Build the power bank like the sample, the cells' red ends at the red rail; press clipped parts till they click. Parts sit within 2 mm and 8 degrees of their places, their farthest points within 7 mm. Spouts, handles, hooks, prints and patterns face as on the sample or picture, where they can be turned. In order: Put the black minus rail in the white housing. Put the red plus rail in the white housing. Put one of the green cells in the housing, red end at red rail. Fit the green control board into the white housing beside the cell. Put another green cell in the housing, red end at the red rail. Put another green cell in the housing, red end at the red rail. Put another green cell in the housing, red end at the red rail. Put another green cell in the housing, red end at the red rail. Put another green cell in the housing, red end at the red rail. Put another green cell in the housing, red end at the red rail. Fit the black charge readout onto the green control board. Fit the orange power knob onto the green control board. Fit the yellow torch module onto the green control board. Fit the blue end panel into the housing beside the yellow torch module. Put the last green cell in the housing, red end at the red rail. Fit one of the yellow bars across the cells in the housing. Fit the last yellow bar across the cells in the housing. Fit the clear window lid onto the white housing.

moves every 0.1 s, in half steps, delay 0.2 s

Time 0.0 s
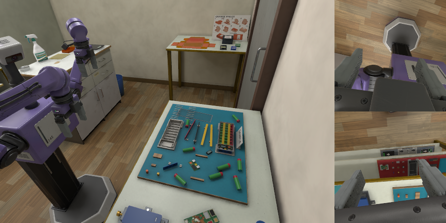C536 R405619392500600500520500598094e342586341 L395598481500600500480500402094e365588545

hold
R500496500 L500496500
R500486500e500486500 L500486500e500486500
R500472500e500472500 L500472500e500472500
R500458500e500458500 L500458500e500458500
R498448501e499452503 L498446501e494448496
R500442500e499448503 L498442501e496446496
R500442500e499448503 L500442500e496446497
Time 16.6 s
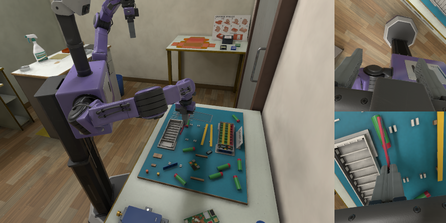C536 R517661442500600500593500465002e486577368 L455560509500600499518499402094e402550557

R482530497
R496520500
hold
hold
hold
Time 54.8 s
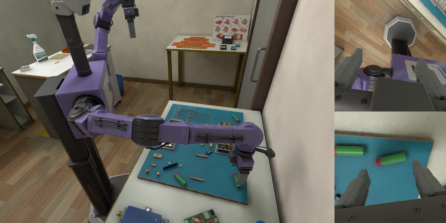C536 R567664362500600500497500400075e485592354 L455560509500600499518500402094e402550556

hold
hold
hold
R500520500
R500540500
R498550500
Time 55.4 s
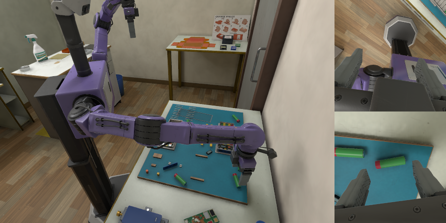C536 R568665362500600500499500400075e486594356 L455560509500600499518500402094e402550556

R500540500
R500524500
hold
hold
hold
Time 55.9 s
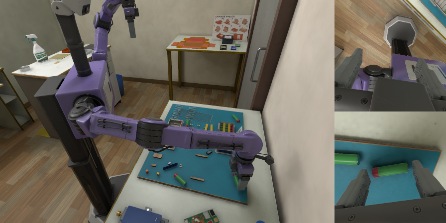C536 R568673362500600500499500400075e487598357 L455560508500600499518500402094e402550556

hold
R500500500500500500478
hold
hold
hold
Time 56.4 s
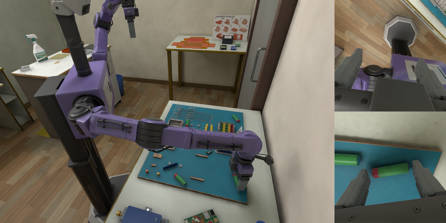C536 R568673362500600500499500400062e487598357 L455560509500600499518500402094e402550556

R500494500
R500474500
R496450504500504500500
R476436526500518500500
R454436554500536500500
R432454579500552500500
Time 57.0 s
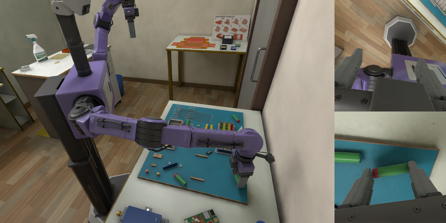C536 R568669362500600500499500400062e486595356 L455560509500600499518500402094e402550556

R421476592500562500500
R417494598500566502500
R415500598502568502500
R415502598502568502500
R415502600502568502500
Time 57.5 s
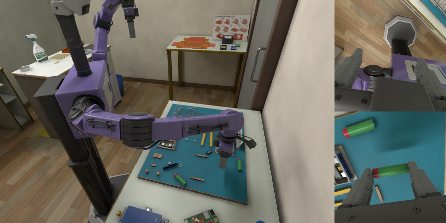C536 R552660381501600499455500411062e477584346 L455560509500600499518500402094e402550556

R415502600500568502500
R415502600500570502500
R415502600500570500500
R415502600502568500500
R415502600502568500500
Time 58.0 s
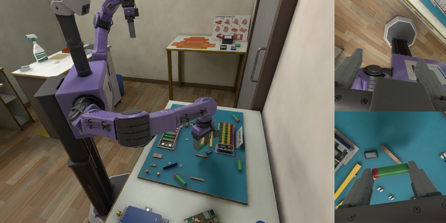C536 R532660404500600499415500448062e477581346 L455560509500600500518500402094e402550556

R415502600502568502500
R415502600502568502500
R417504598502566502500
R424510590502560500500
R435516575500552502500
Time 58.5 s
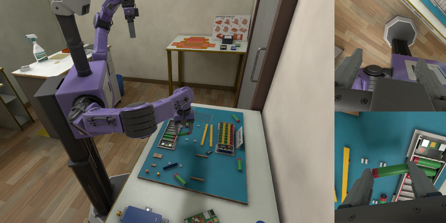C536 R513661427501600500400501500062e481579355 L455560509500600500518500402094e402550556

R457526549500534502500
R478532526502518502500
R493524509502506500500
hold
hold
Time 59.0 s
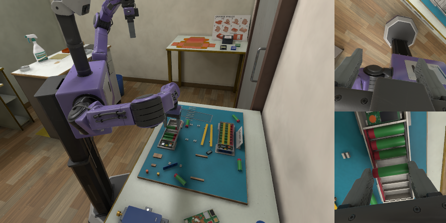C536 R502666440500600500405500530062e486581363 L455560509500600499518499402094e402550556

hold
hold
R500508500
R500518500
R500524500
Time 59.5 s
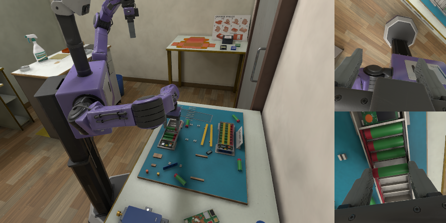C536 R502666440500600500405500530062e486581363 L455560509500600499518499402094e402550556

R500520500
R500512500
hold
hold
R500500500
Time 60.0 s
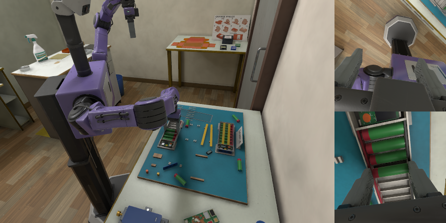C536 R502670440500600500405500530062e487583364 L455560509500600499518500402094e402550556

hold
R500500500500500500513
hold
hold
hold
R500496498500498500500
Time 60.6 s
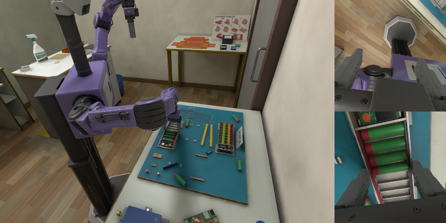C536 R502671440500600500405500530075e487583364 L455560509500600499518500402094e402550556

R502478494500494500500
R501460486500484500500
R503456460500460500500
R505468431500432500500
R508484411500414500500
R509494407500408500500
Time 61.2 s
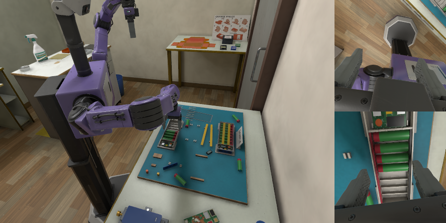C536 R502664433500600500400500507075e482580357 L455560509500600499518499402094e402550557

R509500405498406500500
R509502407498404500500
R507502407498404500500
R507502405498406500500
R507502403498406500500
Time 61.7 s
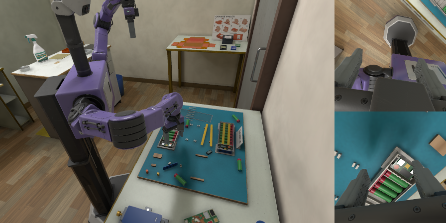C536 R504663414500600501418501443075e473580342 L455560509500600499518499402094e402550557

R509502403498404500500
R509504405498404500500
R509502405498406500500
R509502405498406500500
R509502405498406500500
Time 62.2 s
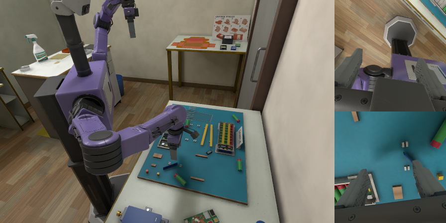C536 R506664390500600501488501401075e456587326 L455560509500600499518499402094e402550557

R509504409498408500500
R508504415498414500500
R507502427498428500500
R504502442498444500500
R501502464498468500500
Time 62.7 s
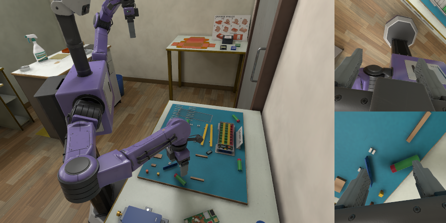C536 R508664371500600501551501414075e444598318 L455560508500600499518499402094e402550557

hold
hold
R502500498498500500500
hold
hold
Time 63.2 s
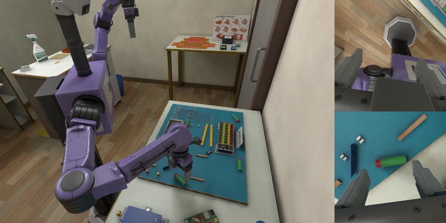C536 R508664365500600500567500425075e440608317 L455560509500600499518499402094e402550556

R500520500
R502540502
R502548502
R502540502
R502524500
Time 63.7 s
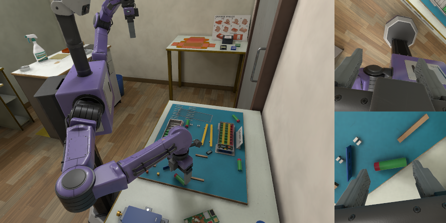C536 R508670365500600500567500425075e441606317 L455560509500600500518500402094e402550556

R500510500
hold
hold
hold
R500500500500500500478
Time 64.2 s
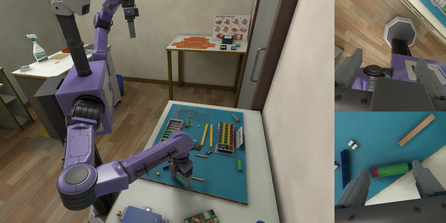C536 R509673365500600500566500425075e441605317 L455560509500600499518500402094e402550556

hold
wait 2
R500496500
R500474500
R500450506500506500500
R497436534500532500500e514470503
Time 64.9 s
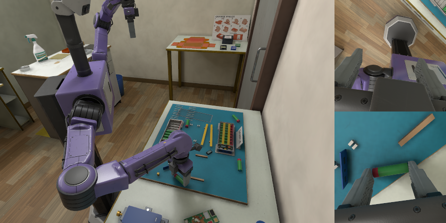C536 R509673365500600500567500425062e441606317 L455560509500600499518500402094e402550556

R495436567500562500500e537430513
R493456595500586500500e556412526
R494478609500598500500
R492496613502604500500
R492500613502606498500
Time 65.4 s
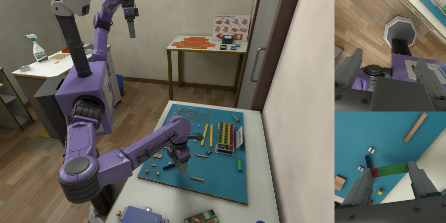C536 R508660378500600499531499405062e450592321 L455559508500600500518500402094e402550556

R492502613502606498500
R490502613502606500500
R492502615504606500500
R492500615504606500500
R492500613502606498500
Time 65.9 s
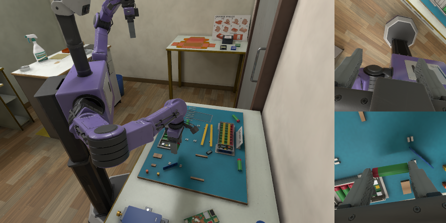C536 R506660403500600499450499414062e467581336 L455560508500600500518500402094e402550556

R492502613502606500500
R494502613502606500500
R492504611502604500500
R493508601502596498500
R494516587502582498500
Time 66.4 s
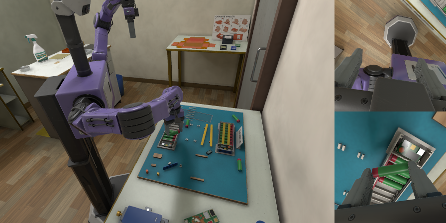C536 R504661427500600499404500472062e479579352 L455560509500600500518500402094e402550556

R496526558502556500500
R498532532502530500500
R501524510502512500500
hold
hold
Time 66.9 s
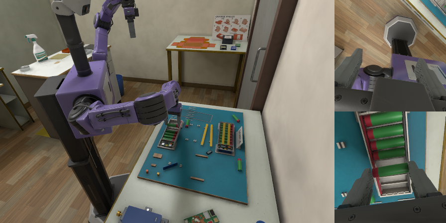C536 R503665444500600499404500528062e487582367 L455560509500600499518499402094e402550556

hold
hold
R500508502
R502518502
R500524500
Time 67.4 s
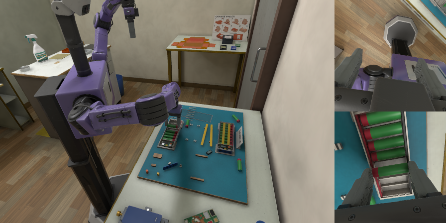C536 R503667445500600500405500530062e488583367 L455560509500600499518499402094e402550557

R500522500
hold
R500506500
hold
hold
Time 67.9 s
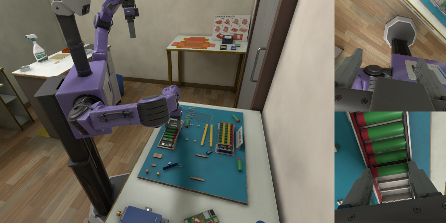C536 R503671445500600500405500530062e488585368 L455560509500600499518499402094e402550557

hold
R500500500500500500513
hold
hold
hold
R500484500
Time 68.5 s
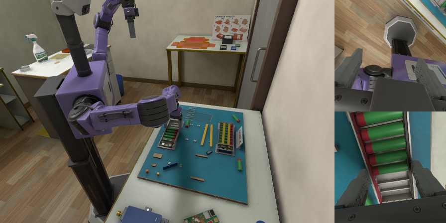C536 R503671445500600500405500530075e488585368 L455560509500600499518500402094e402550557

R500460498
R517440485498490498500
R541436461496472496500
R568450437492456495500
R586472421490446495500
R596490415487442493500
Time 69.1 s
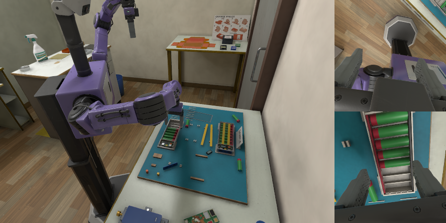C536 R508660441502600498402502519075e485579364 L455560509500600499518499402094e402550557

R600498412485438493500
R600500412485438491500
R598502415485438493500
R598502415485438491500
R598502415485438491500
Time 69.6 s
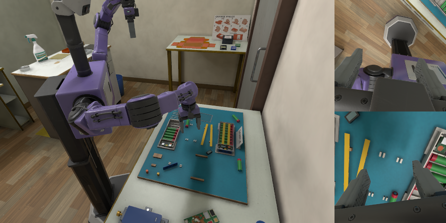C536 R530658421509599491404507472075e482578358 L455560509500600499518499402094e402550557

R600500412487438491500
R600500414487438493500
R600500414487438493500
R600502416487438491500
R598504417487440491500
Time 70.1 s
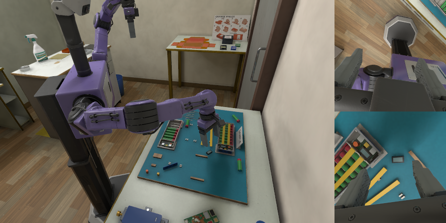C536 R553658401520597489430506429075e481580355 L455560509500600499518499402094e402550557

R594506421487442491500
R579514434489450493500
R557526454492464495500
R534528473494478496500
R515518491498490496500
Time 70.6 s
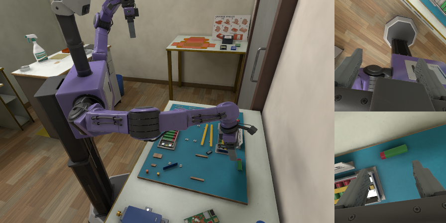C536 R572659385529595491465502406075e483585354 L455560509500600499518499402094e402550557

R506506498
hold
hold
hold
R500524502
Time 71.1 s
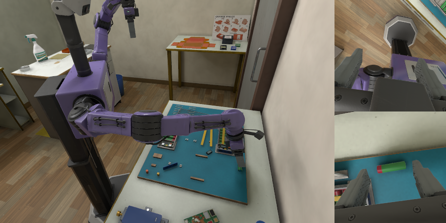C536 R577663381532595492474501403075e484589355 L455560509500600499518499402094e402550557

R500546502
R498556502
R500546500
R500528500
hold
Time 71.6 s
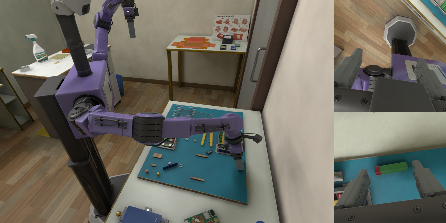C536 R577671381532595492474500403075e486593356 L455560509500600499518500402094e402550557

hold
hold
R498500500498500500478
hold
R500500500
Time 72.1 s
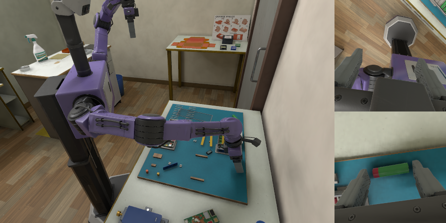C536 R577673381532594492474501403075e486593356 L455560509500600499518500402094e402550557

hold
R500488500
R500464500
R493436509502504502500
R478414522504514502500
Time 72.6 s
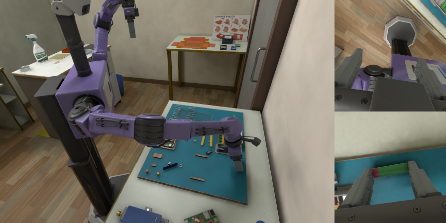C536 R577672381532594491474500403062e486593356 L455560509500600499518500402094e402550557

R453420542506528504500
R428448563508544505500
R412478581511554507500
R406498589513560507500
R404506589513562509500
